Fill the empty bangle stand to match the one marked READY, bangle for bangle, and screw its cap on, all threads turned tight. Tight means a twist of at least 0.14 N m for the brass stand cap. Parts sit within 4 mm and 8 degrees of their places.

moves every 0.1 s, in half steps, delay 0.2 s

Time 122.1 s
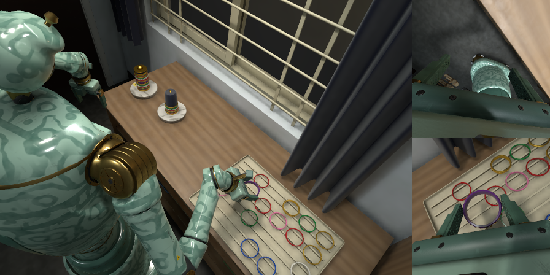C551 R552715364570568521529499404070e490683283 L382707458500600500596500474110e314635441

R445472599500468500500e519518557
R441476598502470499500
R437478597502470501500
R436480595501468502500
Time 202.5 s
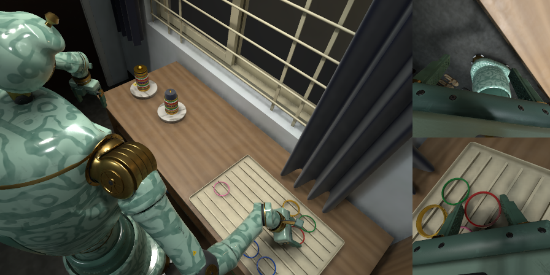C551 R596737325573568492489500401067e504676284 L382707458500600500596500474110e314635441

R438472578500474500500
R432482586500474500500
R432482588500472500500
R432482588500472500500
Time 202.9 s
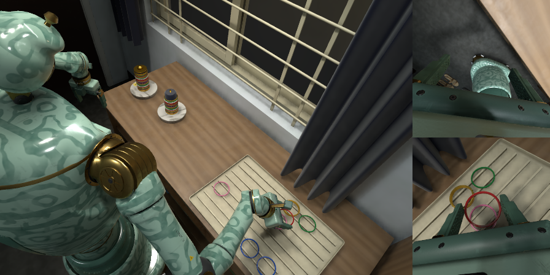C551 R583726341573568507509500400067e502674280 L382707458500600500596500474110e314635441

R432482586500472500500
R430482587500472500500e499516519
R430480589500474500500
R430480589500474500500
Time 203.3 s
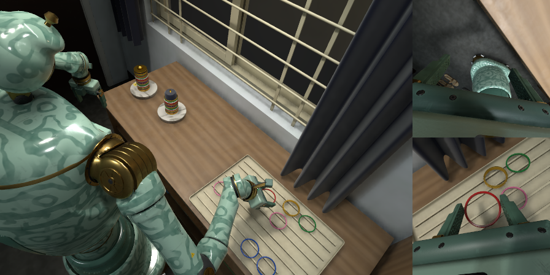C551 R568722360570568522530499405067e501675282 L382707458500600500596500474110e314635441

R432482586501472502500
R432482586502472501500
R430480587502472499500e503520543
R430480587500472500500e501522549
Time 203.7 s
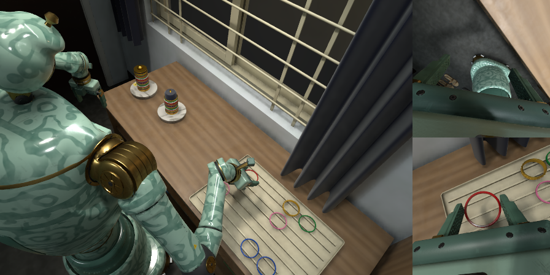C551 R553718379564568535548499412067e502679288 L382707458500600500596500474110e314635441

R430480587501472502500e502520555
R430480589501472502500
R430482587502474499500
R430482587502474499500
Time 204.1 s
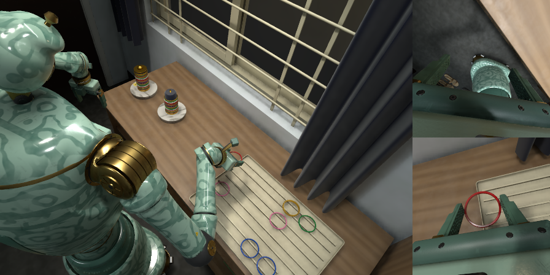C551 R540715396557568546563499423067e503684299 L382707458500600500596500474110e314635441

R430480587501472502500
R431480584501472502500e493512570
R429482585501472502500e490512571
R429480585500472500500e490506573
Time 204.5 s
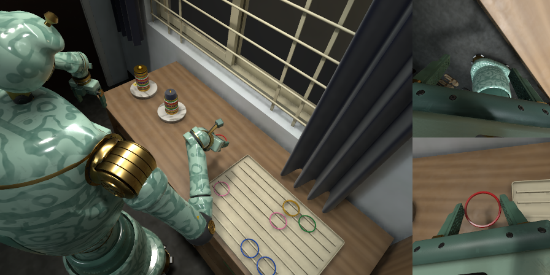C551 R523710418545568558579499439067e503688314 L382707458500600500596500474110e314635441

R429480585500472500500e491502575
R429480585501474502500e489498575
R431482584501474502500e489492575
R431480584502472501500e489488575
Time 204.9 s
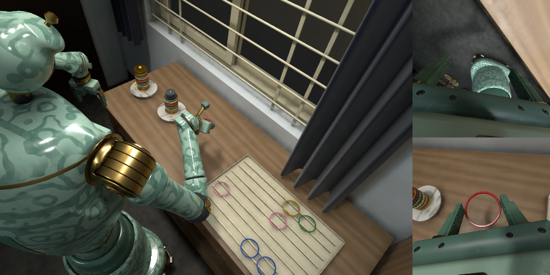C551 R507706436532568566590499457067e501689330 L382707458500600500596500474110e314635441

R429480585502472501500e485484576
R429484585500474500500e483480577
R429486585500474500500e481474577
R429490585501472502500e478470574
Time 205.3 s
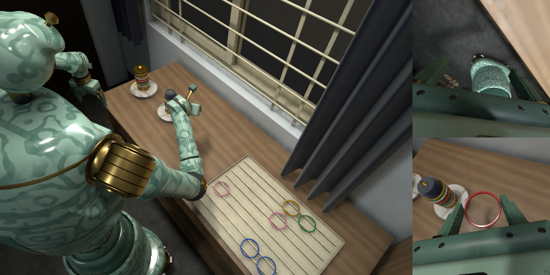C551 R492702455518568571597500476067e498687347 L382707458500600500596500474110e314635441

R429492583501472502500e476466573
R432496580500474500500e473464571
R435500577501476502500e470462566
R451500558502482501500
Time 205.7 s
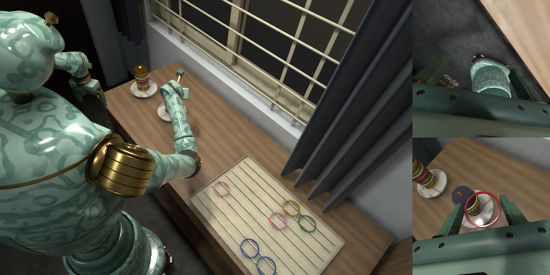C551 R478700472505569573600500493067e493680364 L382707458500600500596500474110e314635441

R470500535502488501500
R485502514
hold
R500500500500500500500
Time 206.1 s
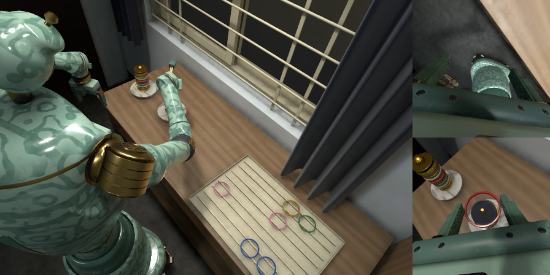C551 R468700485495568573600500508067e488673375 L382707458500600500596500474110e314635441

hold
hold
R499508498
R499520498
R499528498
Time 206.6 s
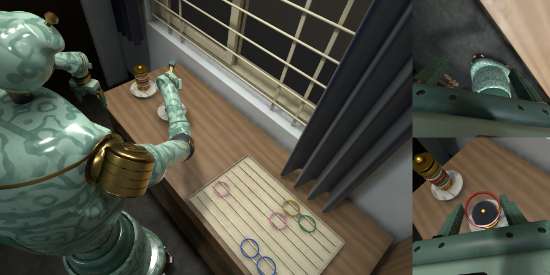C551 R467701486494568573600500508067e487673376 L382707458500600500596500474110e314635441

R499528498
R501524498
R502518499
R500516500
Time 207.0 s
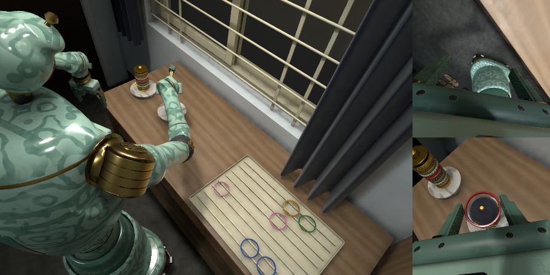C551 R467707486494568573600500508067e487674375 L382707458500600500596500474110e314635441

R499518498
R499520498
R500520500500500500514
R500512500
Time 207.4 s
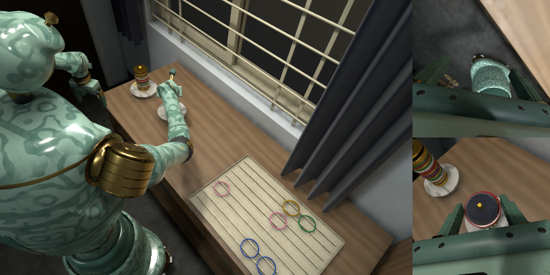C551 R467711486494568573600500508067e486675375 L382707458500600500596500474110e314635441

hold
hold
R501498496
R502490485
R504478468
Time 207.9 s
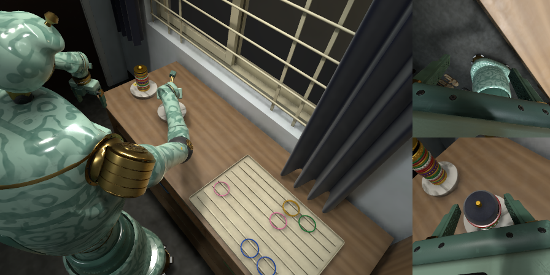C551 R467713486494568573600500508081e486675375 L382707458500600500596500474110e314635441

R506464443
R515456424e534532439
R536468416500506500500
R559488416500512500500
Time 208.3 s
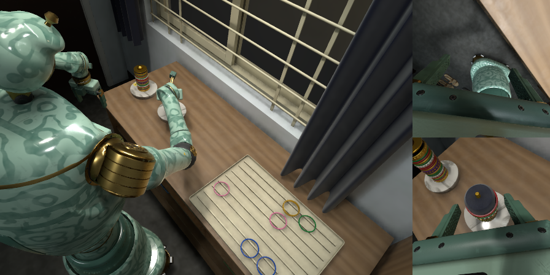C551 R468709478494568573600500508081e490678369 L382707458500600500596500474110e314635441

R574506421500516500500
R582514425498518501500
R584516424498520501500e533510421
R584514424500520500500e529508420
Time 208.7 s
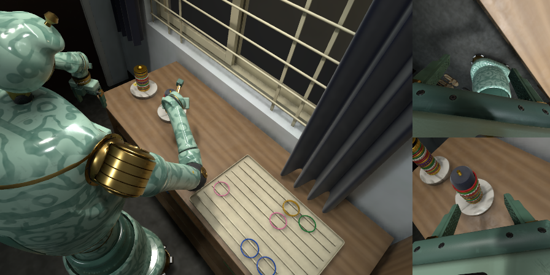C551 R479705460500568574600500500081e499684352 L382707458500600500596500474110e314635441

R584514426500520500500e531500420
R586516426500522500500e531494422
R586516424500522500500e529488420
R584516424499520498500e525484423
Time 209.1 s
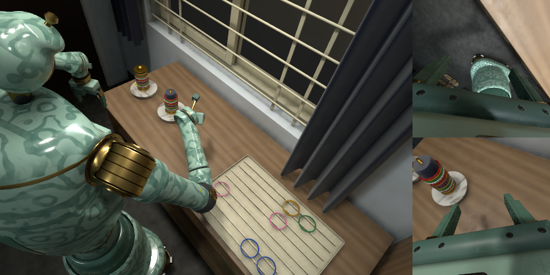C551 R497709444510568573599500486081e506685335 L382707458500600500596500474110e314635441

R584516424499520498500e524480426
R584516424500520500500e523476428
R584514426500520500500e519472431
R584514426500522500500e516470434
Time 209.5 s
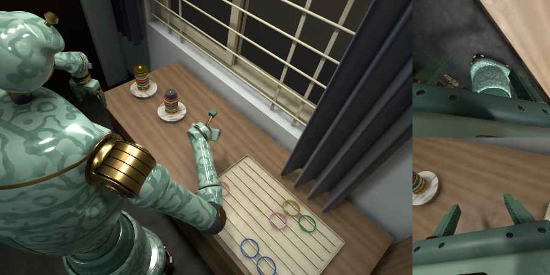C551 R513712429520568570596500472081e512682317 L382707458500600500596500474110e314635441

R582516425500522500500e513468439
R582516425499522498500e510468442
R582514427499528498500e498480453
R580514427500534500500e488494462
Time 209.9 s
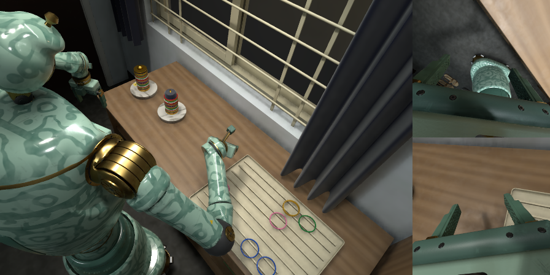C551 R534716410532568566590501456081e516675302 L382707458500600500596500474110e314635441

R578514428500538500500e484500469
R578516428498538501500e481504476
R578516428498538501500
R578516426499540498500
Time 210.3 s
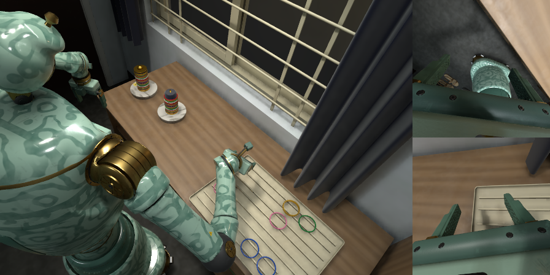C551 R549718396545568558579501439081e514672293 L382707458500600500596500474110e314635441

R578514426499540498500
R578514428500540500500e485514498
R578516426500538500500e486516504
R578516426498538501500e492514508
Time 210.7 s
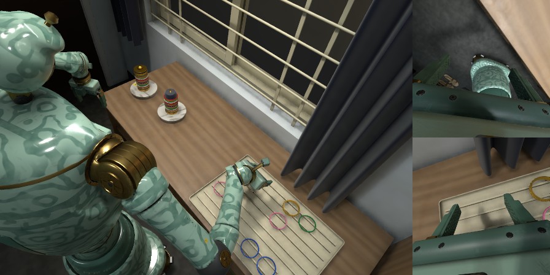C551 R569722378561568541555500417081e511672289 L382707458500600500596500474110e314635441

R576516426498540501500
R576516428500540500500
R576514428500538500500
R574516427500538500500
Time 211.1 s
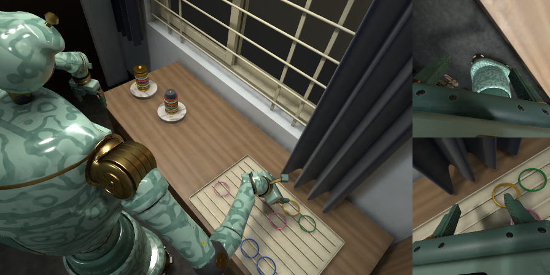C551 R586725362570568521529500404081e510675290 L382707458500600500596500474110e314635441

R572514429500538500500
R568514435498536501500
R551510449498528501500e513504540
R533506469500518500500
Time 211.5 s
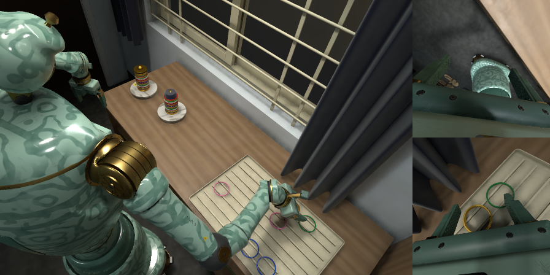C551 R603729346573568501501501400081e513675296 L382707458500600500596500474110e314635441

R515504486
hold
hold
hold
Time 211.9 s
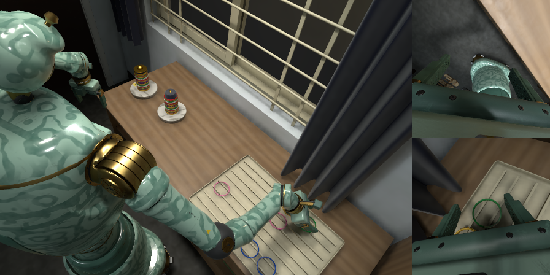C551 R612730338572568490486501401081e515675302 L382707458500600500596500474110e314635441

hold
R498508501
R498518499
R499530496500502500500
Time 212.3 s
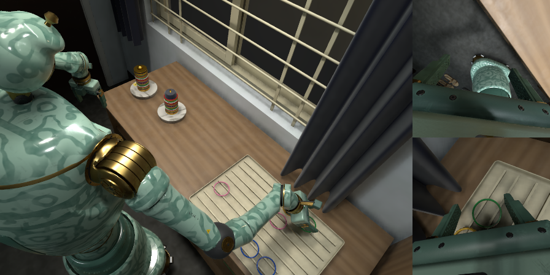C551 R612730338572568490486500401081e515675302 L382707458500600500596500474110e314635441

R499538498
R498534499
R498522499
R499514498
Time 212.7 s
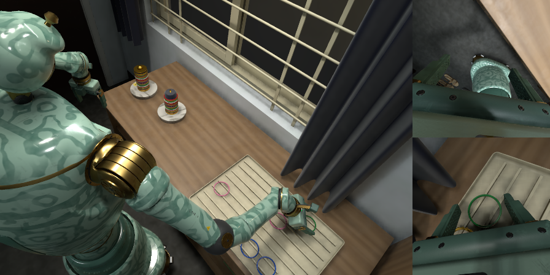C551 R611738338572568490486500401081e515676305 L382707458500600500596500474110e314635441

R500508500
hold
hold
R499498498500500500484
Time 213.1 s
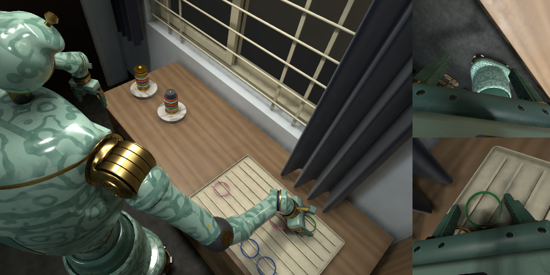C551 R611740338572568490486500401081e515677306 L382707458500600500596500474110e314635441

hold
R500500500
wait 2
R500498500500500500497
hold
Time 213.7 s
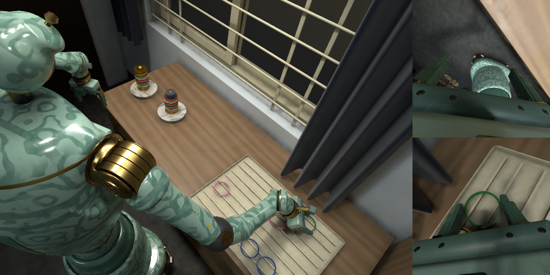C551 R611740338572568490486500401067e515677307 L382707458500600500596500474110e314635441

hold
R499496498
R499482498500496500500
R497466503500490500500
R480448520500484500500
R461440541500478500500
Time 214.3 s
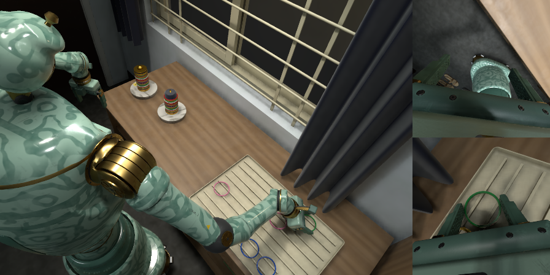C551 R611739338572568490487500401067e515677305 L382707458500600500596500474110e314635441

R443454558500474500500
R430472572500474500500e480510478
R426482579500474500500e479516491
R424482580500474500500e484512494
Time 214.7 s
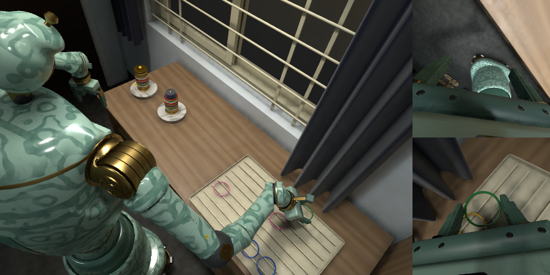C551 R603728346573568502502500400067e513674295 L382707458500600500596500474110e314635441

R422482580500472500500e487510499
R422482580500472500500
R424482580502474499500
R422482580502474501500
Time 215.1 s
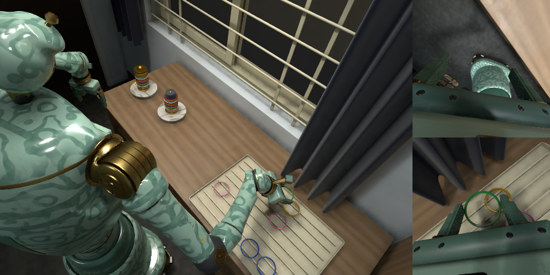C551 R587724363571568516522499403067e509677294 L382707458500600500596500474110e314635441

R422482580501472502500
R422482580500472500500e496514526
R422482580500472500500e494518531
R424480580500472500500e496516534
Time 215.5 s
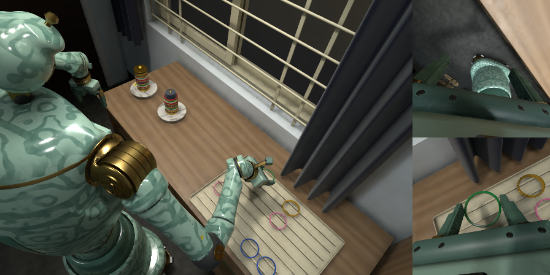C551 R570720381567568530541500409067e508679296 L382707458500600500596500474110e314635441

R424480580500474500500e497514538
R422480580502474501500e497514542
R422480580502472501500e496514547
R421480578500472500500
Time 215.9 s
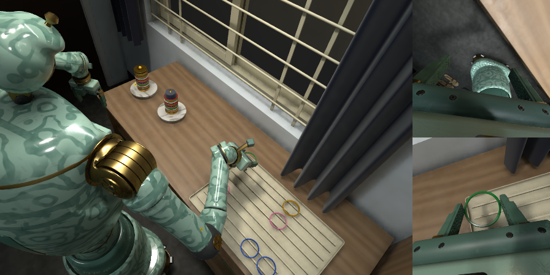C551 R555716396560568541557499418067e507683304 L382707458500600500596500474110e314635441

R421482578500472500500
R421482578501472502500
R423480578501474502500e489510561
R423480578500474500500e485510562
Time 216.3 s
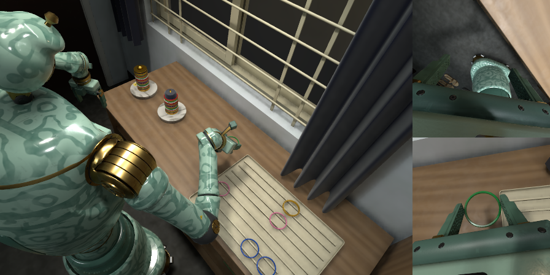C551 R535712416549568554574499433067e506686315 L382707458500600500596500474110e314635441

R421480578500472500500e486504564
R421480578502472501500e486500566
R421480577502474501500e486498566
R421480577501474502500e485494568
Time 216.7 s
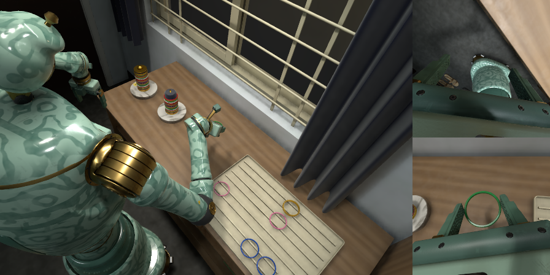C551 R521708432539568562585499447067e504688330 L382707458500600500596500474110e314635441

R421480578500472500500e483490571
R421480577500472500500e481486569
R421482577501474502500e479482570
R423486576501474502500e479478570
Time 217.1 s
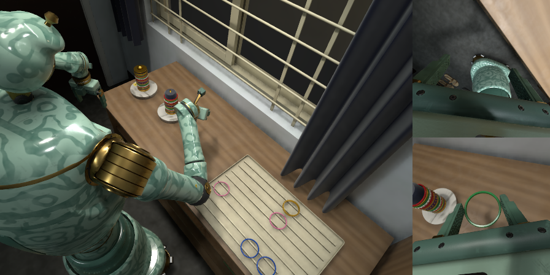C551 R503704449525568569594500466067e500686345 L382707458500600500596500474110e314635441

R421490577501472502500e475474569
R421492577502472499500e472470567
R424496574502474499500e470468566
R429500570501476502500e467466562
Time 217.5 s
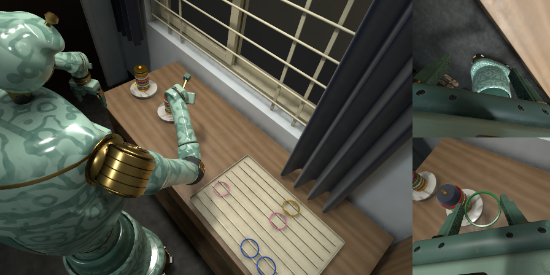C551 R484701469509569572599500488067e495681361 L382707458500600500596500474110e314635441

R446500553501482502500
R465500532501488502500
R485502512
R497500503
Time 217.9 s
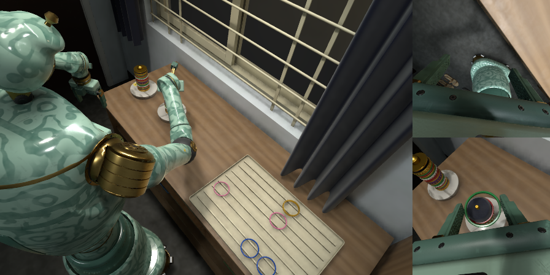C551 R469700484496568573600500506067e488674374 L382707458500600500596500474110e314635441

hold
hold
R501510498
R501520498
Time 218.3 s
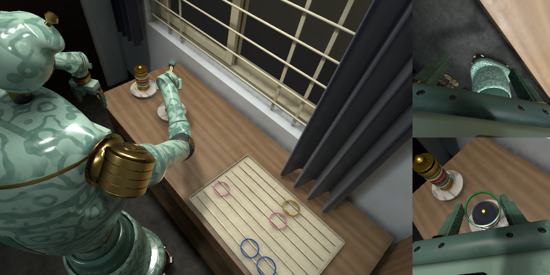C551 R467700486494568573600500508067e487673376 L382707458500600500596500474110e314635441

R501526498
R499528496
R499524496
R499516498
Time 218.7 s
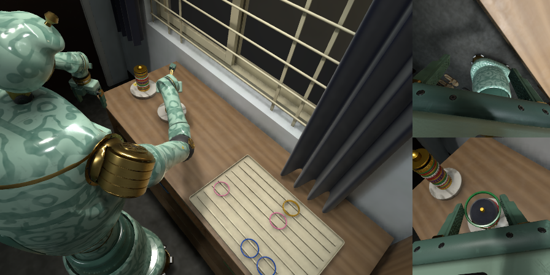C551 R467704486494568573600501508067e487674376 L382707458500600500596500474110e314635441

R502514499
R500514500
R500516500
R499516498500500500514
